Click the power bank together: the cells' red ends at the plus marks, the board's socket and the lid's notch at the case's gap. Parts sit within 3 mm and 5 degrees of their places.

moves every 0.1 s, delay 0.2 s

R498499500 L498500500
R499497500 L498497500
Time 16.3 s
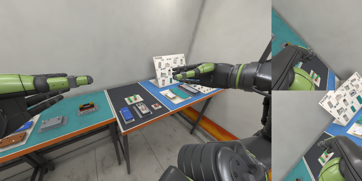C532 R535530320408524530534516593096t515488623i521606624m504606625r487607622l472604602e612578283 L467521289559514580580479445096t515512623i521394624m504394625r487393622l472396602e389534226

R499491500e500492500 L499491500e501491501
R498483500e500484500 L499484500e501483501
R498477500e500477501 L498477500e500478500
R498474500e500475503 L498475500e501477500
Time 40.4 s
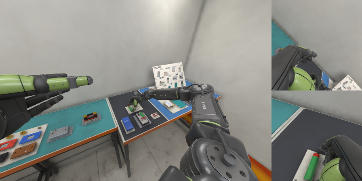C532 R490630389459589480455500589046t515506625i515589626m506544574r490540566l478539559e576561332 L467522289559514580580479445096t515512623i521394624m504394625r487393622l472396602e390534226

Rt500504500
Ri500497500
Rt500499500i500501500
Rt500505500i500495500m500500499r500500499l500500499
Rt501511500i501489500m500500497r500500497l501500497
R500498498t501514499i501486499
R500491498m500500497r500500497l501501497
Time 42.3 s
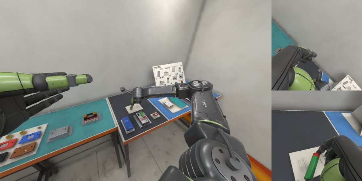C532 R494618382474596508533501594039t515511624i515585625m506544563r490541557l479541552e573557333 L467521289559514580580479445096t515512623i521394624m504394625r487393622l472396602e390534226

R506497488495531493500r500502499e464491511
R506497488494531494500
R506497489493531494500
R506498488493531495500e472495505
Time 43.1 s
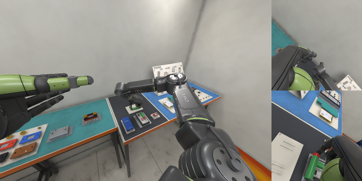C532 R501617372498600504596500529040t515511624i515585625m506545563r490543556l478542551e548552340 L468522289559514580580479445096t515512623i521394624m504394625r487393622l472396602e390534226

R507499491493531500500
R507500491492531500500
R507501491492530501500
R507501491493530502500
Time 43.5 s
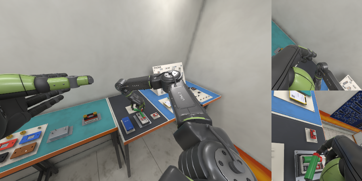C532 R504617368499600493598500482040t515511624i515585625m506545563r490543556l478542551e542549340 L468521289559514580580479445096t515512623i521394624m504394625r487393622l472396602e390534226

R507501492494530503500
R507501493495531504500
R505501493495531505500
R505502494495529505500
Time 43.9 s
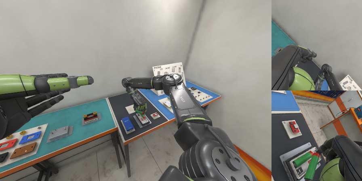C532 R506618365490598485580499440040t515511624i515585625m506545563r490543556l478542551e544553341 L468522289559514580580479445096t515512623i521394624m504394625r487393622l472396602e390534226

R504503495497524504500
R503503496498518503500
R501502497499510502500t502514499
R500500498
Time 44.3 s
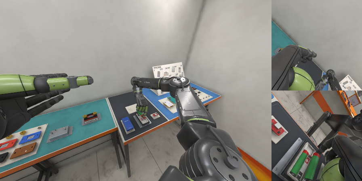C532 R508619363477596486549499413040t515511624i515585625m506545563r490543556l478542551e553556340 L467521289559514580580479445096t515512623i521394624m504394625r487393622l472396602e390534226

hold
hold
R499502498500499500500
R498507498501499500500e497499500
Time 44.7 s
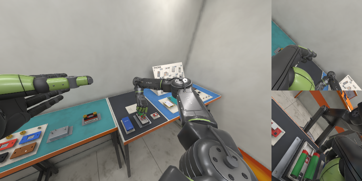C532 R508620363475596486544499410040t516511624i515585625m506545563r490543556l478542551e555557339 L467521289559514580580479445096t515512623i521394624m504394625r487393622l472396602e390534226

R498508499501499500500
R499505499
R500504499
R500503499
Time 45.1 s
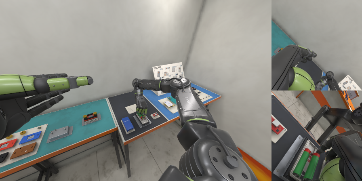C532 R507623363475596487546499411040t516511624i515585625m506545563r490543556l478542551e554557340 L467522289559514580580479445096t515512623i521394624m504394625r487393622l472396602e390534226

R500501498
hold
hold
Rt500511500i500490500
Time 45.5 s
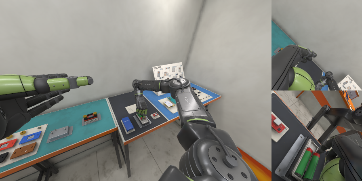C532 R507624363475596487546499411040t516510624i515585625m506545563r490543556l478542551e554558340 L467522289559514580580479445096t515512623i521394624m504394625r487393622l472396602e390534226

Rt500504500i500497500
Rt500499500i500501500
Rt500497500i500503500
Rt500495500i500505500
R500499499t500492500i500508500m500499505r500498504l500498504
Ri500504500m500499506l500499503
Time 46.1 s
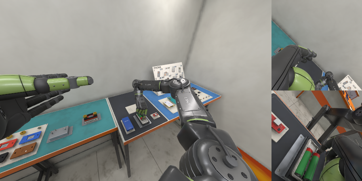C532 R507624363475596487546499411044t516508624i515587625m506545563r490543556l478542551e554558340 L467522289559514580580479445096t515512623i521394624m504394625r487393622l472396602e390534226

Rt499496500m500500506r500498507l501498506
Rt499499500m500500506r500500504l500500504
R500494499m500500505r500500502
R500489498m500499505r500500502l500500502
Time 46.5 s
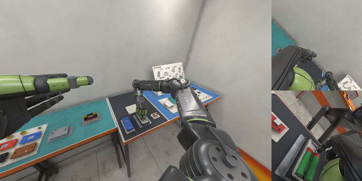C532 R507625363475596487546499411053t515501624i515592625m506544569r490541561l478540555e554558340 L467522289559514580580479445096t515512623i521394624m504394625r487393622l472396602e390534226

R500487496502500498500r500500502
R502488493504500495500
R505491485505500493500r500500502l501500501
R509495478505500492500
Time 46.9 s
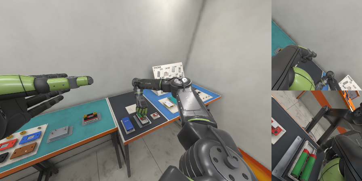C532 R507621362478597489546500411052t515501624i515592625m506543574r490541564l478540558e555556339 L467522289559514580580479445096t515512623i521394624m504394625r487393622l472396602e390534226

R510498477505500493500
R509500480504500494500r500499501l500499501
R506502486502500496500
R503504493
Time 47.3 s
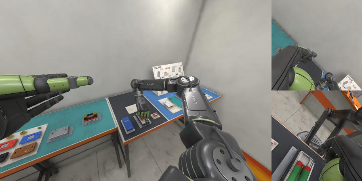C532 R512620354488599496546502411052t515501624i515592625m506543574r490541566l479540559e561554338 L467522289559514580580479444096t515512623i521394624m504394625r487393622l472396602e390534226

R501506497
R500508498
R500507498
R500509498t500501500
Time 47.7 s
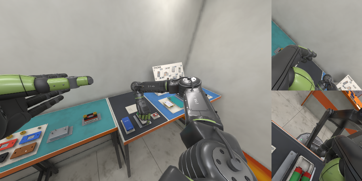C532 R513622352491600497546502411052t515500624i515592625m506543574r490540566l479539560e563555337 L467522289559514580580479445096t515512623i521394624m504394625r487393622l472396602e390534226

R500511499t500503500
R500511499t500504500
R500509500t500504501
Rt500505501
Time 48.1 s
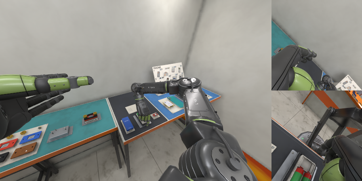C532 R513624352490599499545504411054t515499624i515592625m506543574r490540566l479539560e563555338 L467522289559514580580479444096t515512623i521394624m504394625r487393622l472396602e390534227

R500504499
R500500499t500506501
R500492499
R500484499t501506501
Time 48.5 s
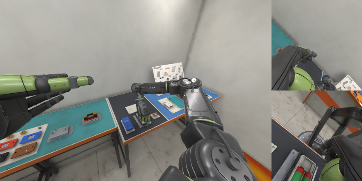C532 R513624352490599500545504411054t515499624i515592625m506543574r490540566l479539560e563556338 L467522289559514580580479445096t515512623i521394624m504394625r487393622l472396602e390534226

R499480499t500501500e498492500
R499482498t500498500e500492499
R500489498t500497499
hold
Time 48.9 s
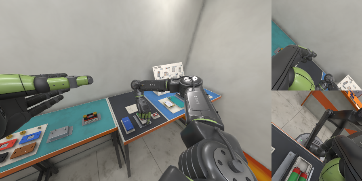C532 R513618352491600497546502411049t515504625i515592625m506543574r490540566l479539560e563553337 L467521289559514580580479444096t515512623i521394624m504394625r487393622l472396602e390534226

R500499499
Rt500499500
hold
Rt500498500i500502500
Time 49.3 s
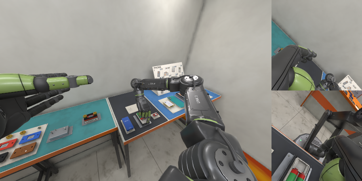C532 R513616352491600497546501411051t515502624i515592625m506543574r490540566l479539560e563552337 L467521289559514580580479445096t515512623i521394624m504394625r487393622l472396602e390534226

Rt500494500i500507500
Rt500490500i500511499
Rt500489499i501511498
hold
Rt500496499
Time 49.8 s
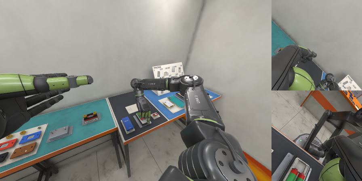C532 R513616351491600497546501411064t515493624i515602625m506543574r490540566l479539560e563552337 L467521289559514580580479445096t515512623i521394624m504394625r487393622l472396602e390534226

hold
hold
R502493501500504500500t500506501i499495501
R506488503500510500500t500513501i499488501
R510490505500519499500t500513501i499488500
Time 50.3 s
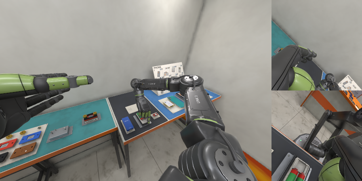C532 R513616352491600497545501411071t515488623i516604624m506543574r490540566l479539560e563552337 L467521289559514580580479445096t515512623i521394624m504394625r487393622l472396602e390534226

R512495507500527498500t500511501
R515498509499530499500i500492489
R517500510499530499500t500502497i501488482
R518503512499530499500t500505494i501489484
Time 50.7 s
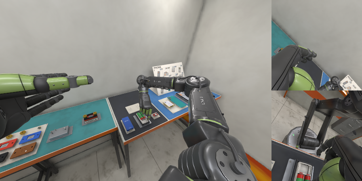C532 R517613355492600499515500401049t515503626i515590625m506543574r490540566l479539560e569553335 L467521289559514580580479445096t515512623i521394624m504394625r487393622l472396602e390534226

R519505512499530499500t501510486i502490491
R520507512499530498500t501511484i502490498
R520508512499530499500t501511487i502488500
R519509512499530499500t500510493i500495500
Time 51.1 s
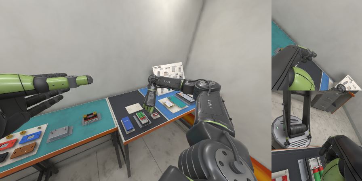C532 R526615361493600500469498405033t516511616i516575608m506543574r490540566l479539560e578556330 L467521289559514580580479445096t515512623i521394624m504394625r487393622l472396602e390534226

R517509511498530499500t501510498i500495500
R514509509498530500500i500499500
R512509507499529500500t500504499i501492497m500500498r500500498l500501499
R508508504499523500500t500499500i500499500m500501500r500501500l500501500
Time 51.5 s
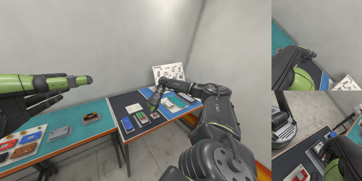C532 R534620367495600499429496429017t517523607i517566608m506543574r490540566l479539560e586559325 L467521289559514580580479445096t515512623i521394624m504394625r487393622l472396602e389534226

R504507501499516500500t500502500r500501500
R502503500500509500500t501503500m500500501r500500501
Ri500499500l501499500
Rt501510496i502490495m500500498r500500498l501500498
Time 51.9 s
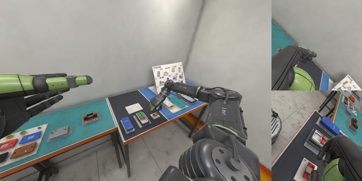C532 R537624369495600498411494455013t517526607i518564608m506544574r490541566l478540560e592561320 L467521289559514580580479445096t515512623i521394624m504394625r487393622l472396602e389534226

R499499499t500501500i500500499m500500501r499500500l500499500
R500500499i500502501m500500501r500500501
R500507499500499499500r500500501l500500501
R500514499
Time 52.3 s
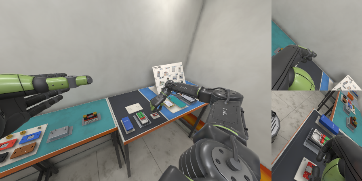C532 R537624369494600499410495456005t518532605i518560606m506543574r490540565l479539559e593561319 L467521289559514580580479445096t515512623i521394624m504394625r487393622l472396602e389534226

R500516499501500499500
R500514499501500499500
R500510498
R500506499
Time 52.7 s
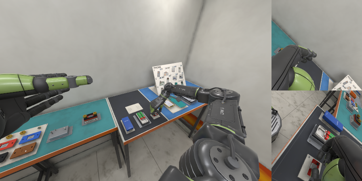C532 R537630369496600499411496455009t518529606i518564608m506543575r490540566l479539560e591561320 L467521289559514580580479445096t515512623i521394624m504394625r487393622l472396602e389534225

hold
R500500498
R500499498
hold
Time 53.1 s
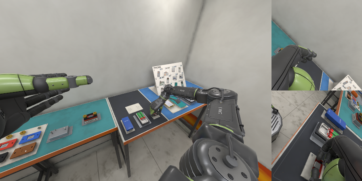C532 R537633369496600499411496455010t518529606i518564608m506543575r490540566l479539560e591561321 L467521289559514580580479445096t515512623i521394624m504394625r487393622l472396602e389534226

Rt500505500i500495500
hold
Ri500495500
Ri501495500
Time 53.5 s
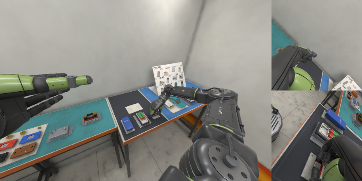C532 R537633369496600499411496455007t518531606i518562608m506543575r490540566l479539560e591561321 L467521289559514580580479445096t515512623i521394624m504394625r487393622l472396602e389534226

Rt500499500i500497500
Rt500499499i500498498m500500499r500500499
R500498499t500501498i500497497m500500497r500500497l500500497
R499492499i501498498l501500497
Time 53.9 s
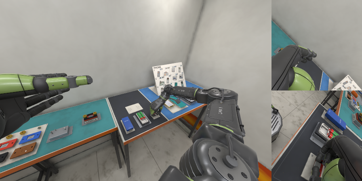C532 R537633369496600499411496455003t517533606i518558608m506543574r490540566l479539560e591561321 L467521289559514580580479445096t515512623i521394624m504394625r487393622l472396602e389534226

R497485497t501504499i501497500m500500497r500500497
R489480490i500497499m500500497r500500497l501501498
R480478484i500496499m500500497l500500498
R472482478m500500497r500500497l500500498
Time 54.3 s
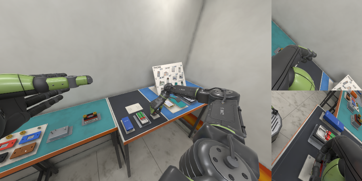C532 R536629368496600499411496455002t518533606i519558608m506543571r490540563l479539557e591561320 L467521289559514580580479445096t515512623i521394624m504394625r487393622l472396602e389534225

R467488474499500500500t500504498i501496498m500500497r500500497l500500498
R467495474
R469501476m500500497r500501498l500501498
R478505482
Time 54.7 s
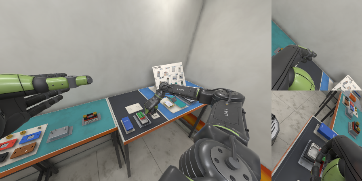C532 R524623359497600499411496455002t518534606i518558608m506543567r490540559l479540554e593561319 L467521289559514580580479445096t515512623i521394624m504394625r487393622l472396602e389534226

R487507488
R494504494m500501499r499501499l500501499
hold
R500499499
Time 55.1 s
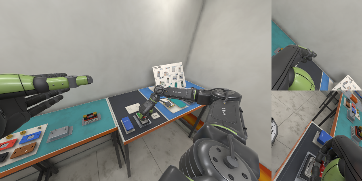C532 R515625352497600498411496455002t518534606i519558608m506543565r490541558l479541553e592561320 L467521289559514580580479445096t515512623i521394624m504394625r487393622l472396602e390534226

hold
R500500499
R499503499501500500500
R499506499502499501500
R500506498504499502500
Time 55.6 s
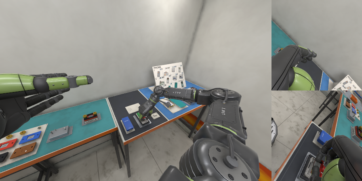C532 R515626352496600499411496455003t518534606i519558608m506544564r490542557l478541552e592561320 L467521289559514580580479445096t515512623i521394624m504394625r487393622l472396602e390534226

R500505498505499503500
R500503498504500502500
R500502498
R501501498499500500500
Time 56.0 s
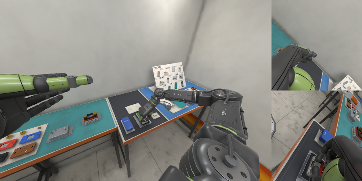C532 R515629352493600504411496454003t518534606i519558608m506544564r490542557l478541552e593561319 L467521289559514580580479445096t515512623i521394624m504394625r487393622l472396602e390534226

R502500499498500499500
R501500499495500497500
R500500499492500495500
R499500500492500496500
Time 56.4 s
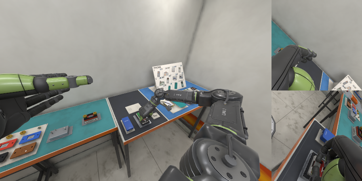C532 R515630352494600502411496454002t518534606i519558608m506544564r490542557l478541552e593562319 L467521289559514580580479445096t515512623i521394624m504394625r487393622l472396602e390534226

R499499499495500497500
hold
R500499499
R500499499500500500500
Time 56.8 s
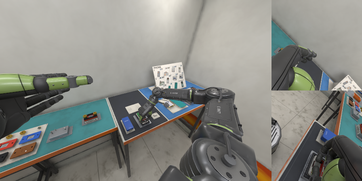C532 R515630352500600493411496454002t518534606i519558608m506544564r490542557l478541552e589561323 L467521289559514580580479445096t515512623i521394624m504394625r487393622l472396602e390534226

hold
Rt500503499i500496499
Rt500501500i500499500
Rt500499500i500501500
Rt500496501i500504500
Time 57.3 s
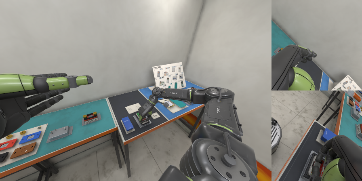C532 R515630352500600492411496454002t518534606i519558608m506544564r490542557l478541552e589561323 L467521289559514580580479445096t515512623i521394624m504394625r487393622l472396602e390534226

Rt500496501
Rt500497500
Rt500500499i500502500
hold
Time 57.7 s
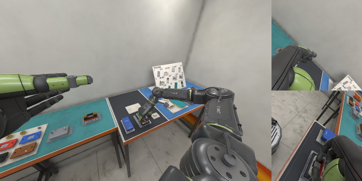C532 R515630352500600492411496454007t518531607i518560608m506544564r490542557l478541552e589561323 L467521289559514580580479445096t515512623i521394624m504394625r487393622l472396602e390534226

hold
R500497499
R500494499
R500493500i500501500m500499503r500500502l500500502
R502493501m500500506r500500504l500500503
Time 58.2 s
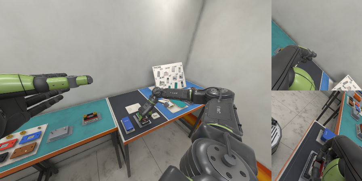C532 R515629352500600492411496454008t518531606i518562608m506544564r490542557l478541552e589561323 L467521289559514580580479445096t515512623i521394624m504394625r487393622l472396602e390534226

R505495505m500499507r500499504l501498505
R507498507t500500501m500500506r500500502l501498504
R506501506i499500500m500500504r500500502l500499502
R503503504r500500502l500500502
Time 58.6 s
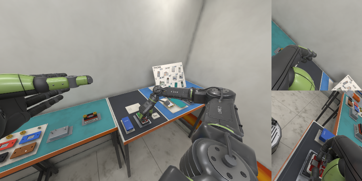C532 R517627354500600493411496454008t518531606i518563608m506543571r490541561l478540556e589561323 L467521289559514580580479445096t515512623i521394624m504394625r487393622l472396602e390534226

R501507501m500500502
R500511499r500500502
R501514499r500500502l501500501
R502517499
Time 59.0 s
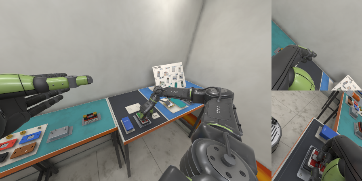C532 R518629356499600492411496455007t518531607i518562606m506543574r490541563l478540558e588561323 L467521289559514580580479445096t515512623i521394624m504394625r487393622l472396602e390534226

R504516499i499503505
R504514499i499504507r500499501l500499501
R504510499i498505508
R504503499i498505509
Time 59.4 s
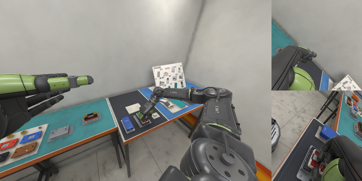C532 R517631357498600492411494455006t518531606i519561603m506543574r490541565l479540559e588562325 L467521289559514580580479444096t515512623i521394624m504394625r487393622l472396602e390534227

R504491499i498506509
R502480499i498506507
R500472499
R499471499i501498497
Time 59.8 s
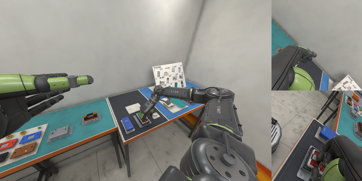C532 R518627355499600492411496455009t518531607i517565611m506543574r490540566l478539560e589561323 L467521289559514580580479445096t515512623i521394624m504394625r487393622l472396602e390534226

R499482498i501496496
Ri501497496
hold
hold
